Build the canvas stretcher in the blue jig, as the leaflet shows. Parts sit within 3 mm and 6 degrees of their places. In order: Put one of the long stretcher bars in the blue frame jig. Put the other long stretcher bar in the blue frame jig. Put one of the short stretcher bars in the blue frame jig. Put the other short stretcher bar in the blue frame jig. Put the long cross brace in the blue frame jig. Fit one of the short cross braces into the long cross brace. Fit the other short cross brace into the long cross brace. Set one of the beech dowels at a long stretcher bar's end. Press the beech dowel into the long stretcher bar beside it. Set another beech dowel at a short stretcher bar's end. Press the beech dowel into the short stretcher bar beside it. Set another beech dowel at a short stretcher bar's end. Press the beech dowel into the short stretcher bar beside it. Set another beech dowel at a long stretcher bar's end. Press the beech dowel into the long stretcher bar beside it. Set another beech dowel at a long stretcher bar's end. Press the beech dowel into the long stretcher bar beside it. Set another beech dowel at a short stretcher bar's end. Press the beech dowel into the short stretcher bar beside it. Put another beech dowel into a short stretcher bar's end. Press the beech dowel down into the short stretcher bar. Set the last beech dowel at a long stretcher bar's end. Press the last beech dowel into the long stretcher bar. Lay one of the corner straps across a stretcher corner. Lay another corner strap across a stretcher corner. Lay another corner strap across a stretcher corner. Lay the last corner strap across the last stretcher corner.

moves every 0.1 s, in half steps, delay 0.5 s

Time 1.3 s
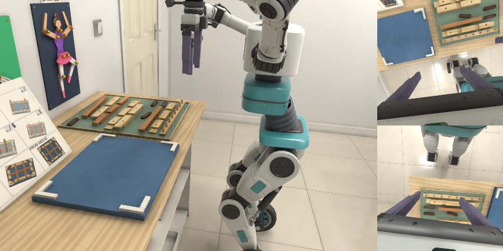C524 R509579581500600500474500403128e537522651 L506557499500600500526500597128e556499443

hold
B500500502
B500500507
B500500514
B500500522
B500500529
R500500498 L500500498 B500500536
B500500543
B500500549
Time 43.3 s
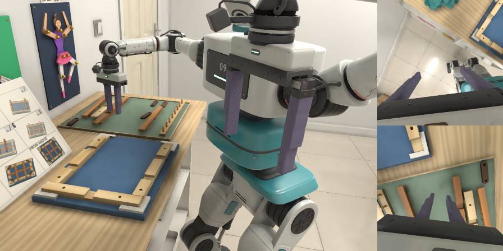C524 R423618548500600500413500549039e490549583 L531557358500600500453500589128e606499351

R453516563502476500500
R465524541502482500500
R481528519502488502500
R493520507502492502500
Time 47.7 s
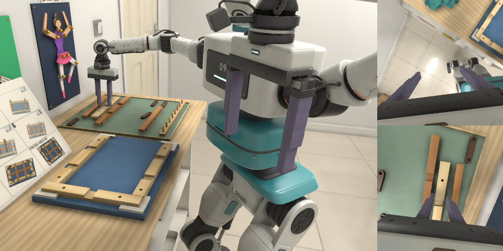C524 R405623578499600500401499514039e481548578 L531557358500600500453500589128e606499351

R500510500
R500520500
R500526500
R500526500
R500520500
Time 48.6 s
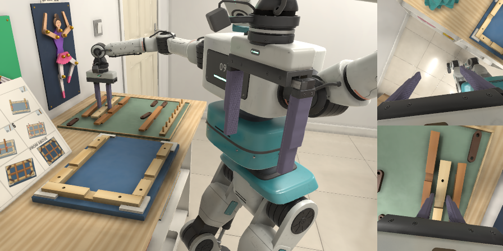C524 R405628578500600500401500514039e479549577 L531557358500600500453500589128e606499351

hold
hold
hold
hold
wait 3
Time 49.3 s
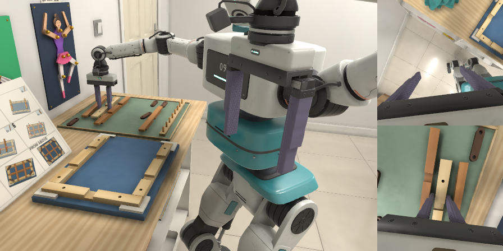C524 R405630578500600500401500514039e479549576 L531557358500600500453500589128e606499351

R500482500
R503462496500498500500
R511448484500488500500
R519444469500478500500
R535458451500470500500
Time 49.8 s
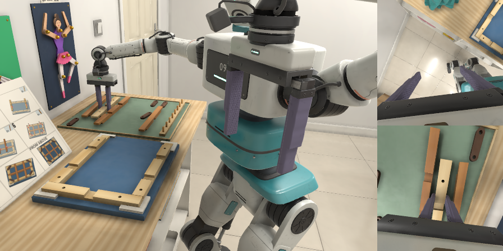C524 R405630578500600500401500514031e479549576 L531557358500600500453500589128e606499351

R546476433500466500500
R549490425500464500500
R551500425498464498500e524502514
R551502423498464498500e518504511
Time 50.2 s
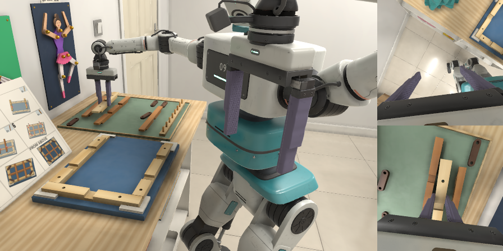C524 R407620575500600500400500506031e482548579 L531557358500600500453500589128e606499351

R551500423498464498500e515502509
R551500423498464498500e509500506
R551502425498464498500e505500505
R551502425500464498500e500500502
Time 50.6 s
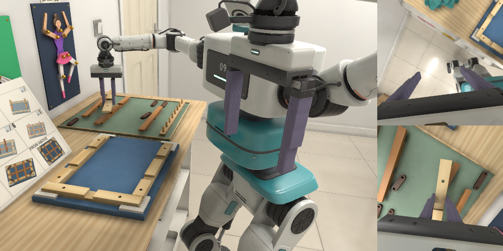C524 R416617562499600501402499482031e488547582 L531557358500600500453500589128e606499351

R551500423500464500500e494500499
R549500423498464500500e488500496
R549500425498464498500e483502493
R549500425498464498500
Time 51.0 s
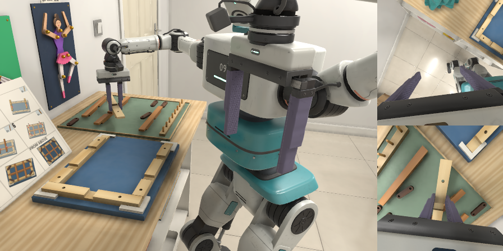C524 R427617545500600500410500456031e492547584 L531557358500600500454500589128e606499351

R551500425500464500500
R551500425500466500500
R549498425498466498500
R549500425498464498500
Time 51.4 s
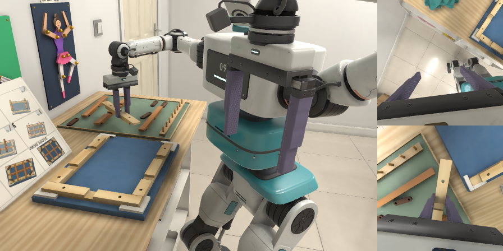C524 R438617528499600500426500433031e491547583 L531557358500600500453500589128e606499351

R549502425500464500500
R546504433500468500500
R540506442498472500500e452498462
R527512460498478500500e466498470
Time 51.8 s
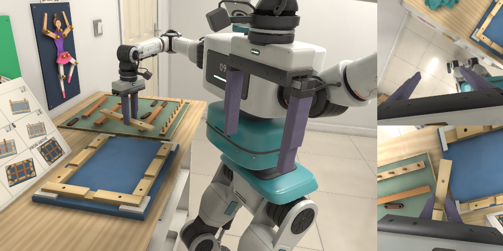C524 R450617512499600501446500416031e484548580 L531557358500600500453500589128e606499351

R516516476498486500500e479498480
R508512489498492498500e493500493
Re500504498
R500500500500500500500
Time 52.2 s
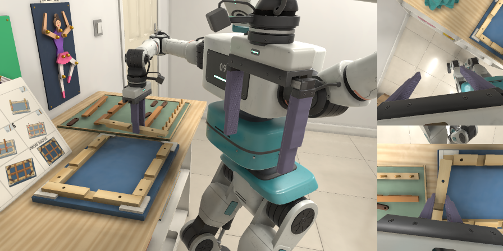C524 R460618497500600501470501405031e472549572 L531557358500600500454500589128e606499351

hold
hold
R499508496500498500500
R497516493500496500500
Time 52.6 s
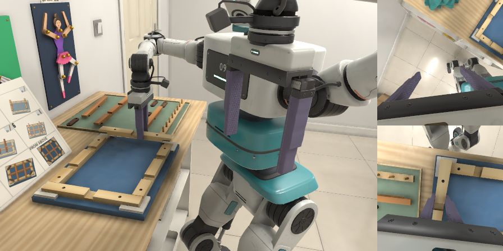C524 R463620492500600500479500402031e467548567 L531557358500600500454500589128e606499351

R497518495
R498516498
R500514500
R500514500
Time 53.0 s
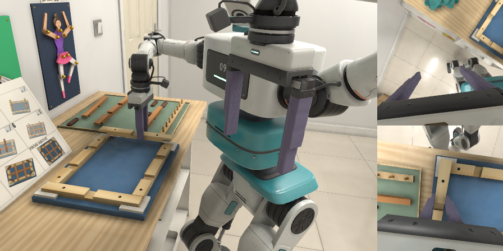C524 R463620492500600500479500402031e467549567 L531557358500600500453500589128e606499351

R500512500
R500508500
R500504500
hold
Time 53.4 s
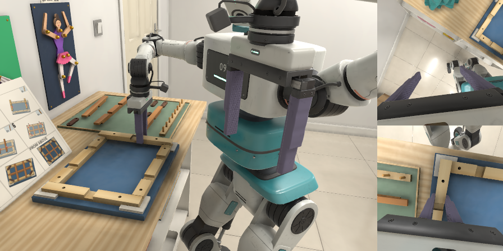C524 R463624491500600500481500402031e466550566 L531557358500600500453500589128e606499351

hold
R500502500500500500512
hold
hold
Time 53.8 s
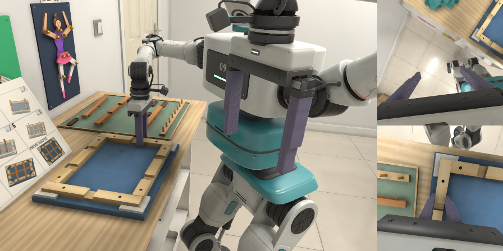C524 R463627491500600500481500402031e466551566 L531557358500600500453500589128e606499351

hold
hold
hold
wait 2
R500482500
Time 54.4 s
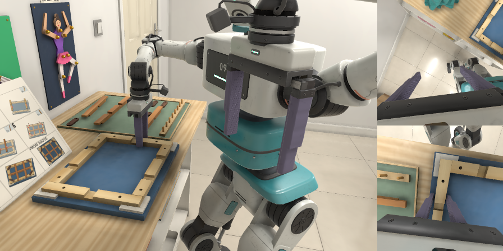C524 R463627491500600500481500402043e466551566 L531557358500600500453500589128e606499351

R499464504500502500500
R488458522500512500500
R477464543500524500492
R468478560500532500500
R462494571500536500500
R459500574500538500500
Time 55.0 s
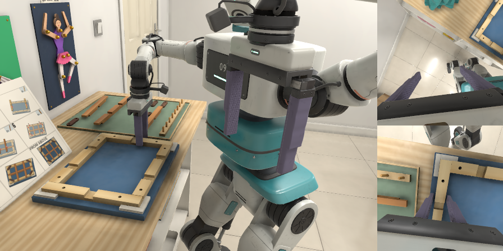C524 R463624491500600500481500402043e466551566 L531557358500600500453500589128e606499351

R461500575502538500500
R461500575502536500500
R459500574502536500500
R459500574502538500500e539502521
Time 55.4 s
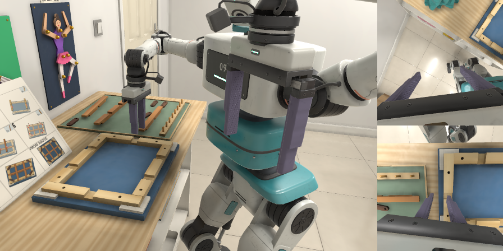C524 R456618503500600499459499409039e478548576 L531557358500600500453500589128e606499351

R461500575500538502500e536504518
R461500575500538502500e530502513
R460500572502538500500e521498510
R460500572502536500500e513498504
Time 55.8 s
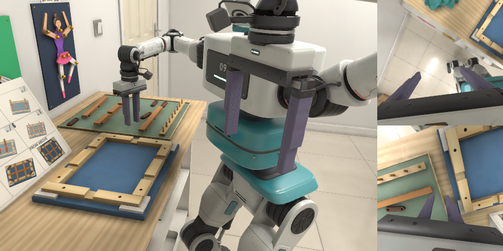C524 R448618518500600500438500422035e487547581 L531557358500600500453500589128e606499351

R461500575502536500500e511500506
R461500575502538500500e508502503
R459500574500538500500e502502500
R460500572500536502500
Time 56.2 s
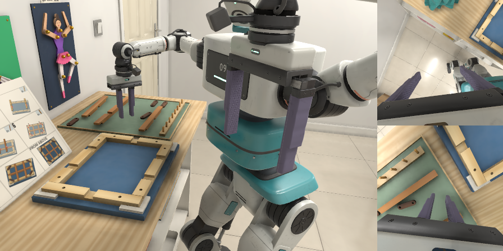C524 R438618536500600499416500446035e496547585 L532557358500600500454500589128e606499351

R460500572502536502500
R461500575502538500500
R462502573502536500500
R465510563502534500500
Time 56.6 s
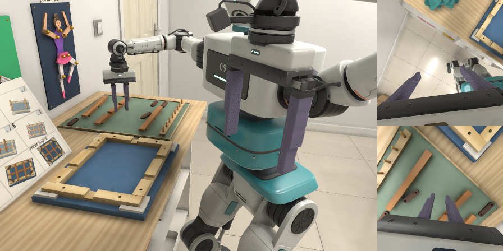C524 R431618550501600500405500469035e497548585 L531557358500600500453500589128e606499351

R471518552502530500500
R480524535502522502500
R489524516502514502500
R497516506
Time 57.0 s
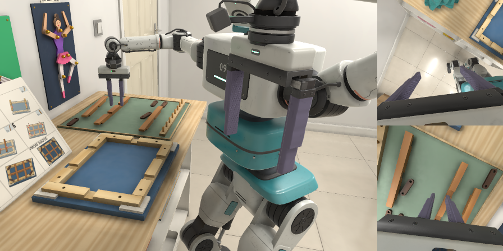C524 R422618567501600499400500497035e495547585 L531557358500600500453500589128e606499351

R500506502500502500500
R500500500
hold
hold
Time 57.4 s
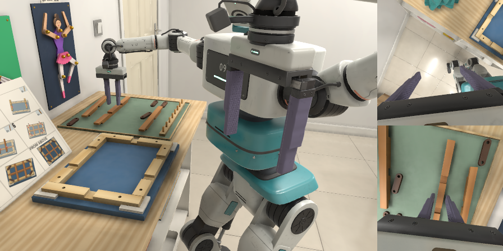C524 R417622576500600500401500517035e491547583 L531557358500600500454500589128e606499351

hold
R500510500
R500520500
R500526500
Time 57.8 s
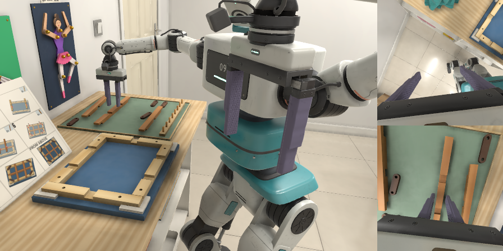C524 R416623577500600500402500519035e491547583 L531557358500600500454500589128e606499351

R500526500
R500520500
R500512500
hold
hold
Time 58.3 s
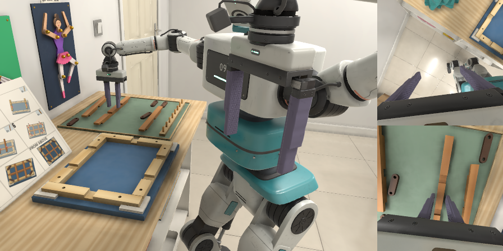C524 R416626577500600500402500519035e490547583 L531557358500600500453500589128e606499351

R500500500500500500465
hold
hold
hold
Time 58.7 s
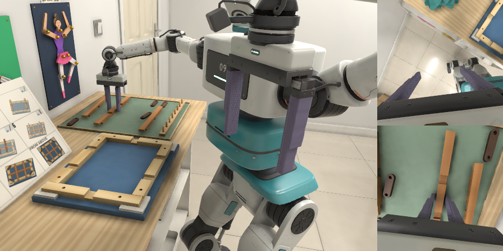C524 R416630577500600500402500519035e490548583 L531557358500600500453500589128e606499351

hold
hold
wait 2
R500482500
R503462496
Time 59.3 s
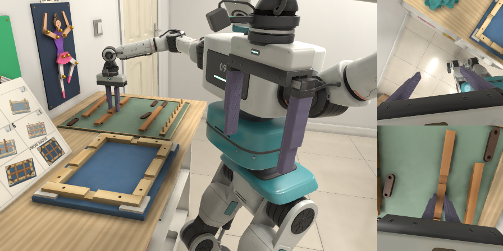C524 R416630577500600500402500519023e490548583 L531557358500600500453500589128e606499351

R517446485
R535442469e534502516
R553458448e546504518
R564478432e544502517
R564492419e535500510
R559500413498502498500e521500508
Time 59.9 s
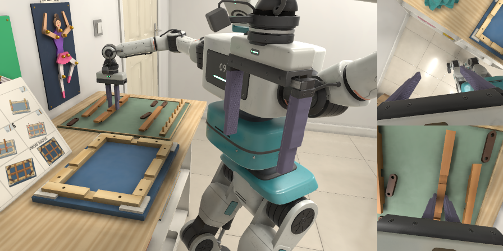C524 R417626576500600500402500519023e491547583 L531557358500600500453500589128e606499351

R550502407e506502501
R542502404
R535500400
R529500399498500500500
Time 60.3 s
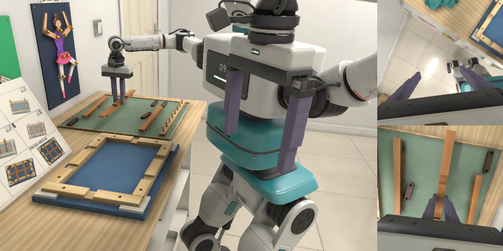C524 R427617566499600501402499519023e500548586 L531557358500600500454500589128e606499351

R521502398
R515500395
R511500394
R507500396500502500500
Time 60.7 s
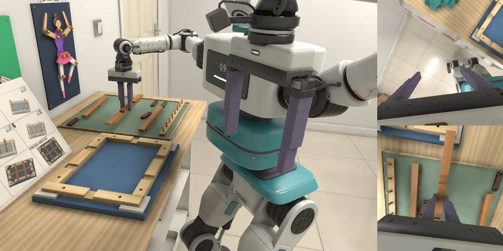C524 R439617544500600501402500520023e500547586 L531557358500600500453500589128e606499351

R503500395
R501500397e415500439
R501500397498500500500e420496432
R501500395e423498424
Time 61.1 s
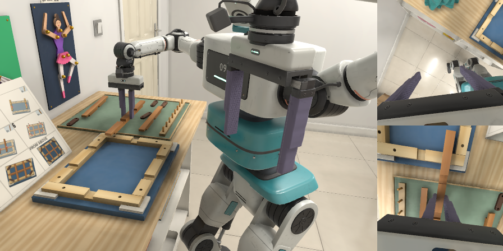C524 R443617524500600500402500520023e490547583 L531557358500600500453500589128e606499351

R503500395e429500417
R503498395e437500413
R505498397498502500500e446502410
R509500398e453498407
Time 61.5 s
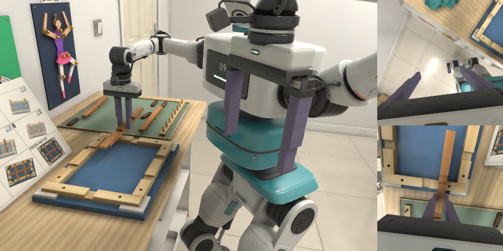C524 R445617501500600501402500521023e471548571 L531557358500600500454500589128e606499351

R511502407e464498411
R513506419
R511514445
R506518466
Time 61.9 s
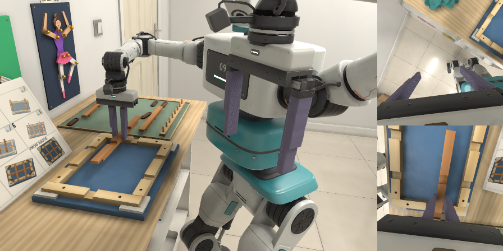C524 R445617475500600501402500521023e452548547 L531557358500600500453500589128e606499351

R503514484
hold
hold
hold
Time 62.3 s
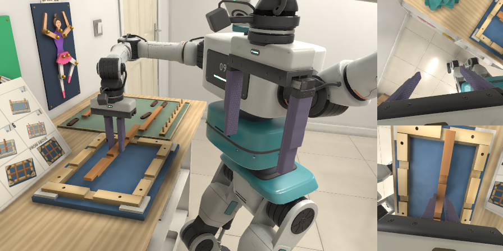C524 R448618457500600501402500522023e447548532 L531557358500600500453500589128e606499351

hold
R498506498500498500500
R497514493500496500500
R499518494500496500500
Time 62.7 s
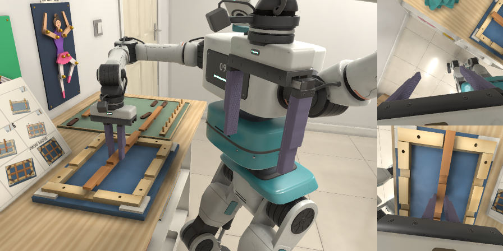C524 R449620453500600500402500522023e446550528 L531557358500600500454500589128e606499351

R500516498
R500514500
R500514500
R500512500
